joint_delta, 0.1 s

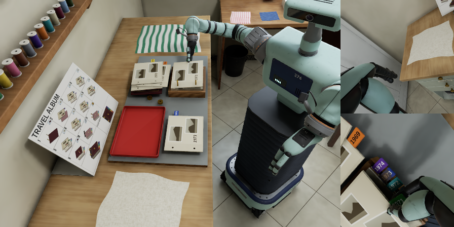R joints -34 52 60 114 -106 112 -96, 267 -480 993, 63 75 -19, -12 -15 -98, 0, tips 14 37 104, 20 46 105, 5 45 105. L joints 104 83 -56 107 123 -109 85, 497 259 1205, 0 0 -100, -100 0 0, 81, tips 13 10 103, 18 -89 104, 3 -90 105. Torso joints 223. Base. Camera 903 391 1798, -32 -58 -75, -82 56 -8

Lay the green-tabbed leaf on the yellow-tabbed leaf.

R514479495483523497481500t509546458i493472482m497474480 B500500500
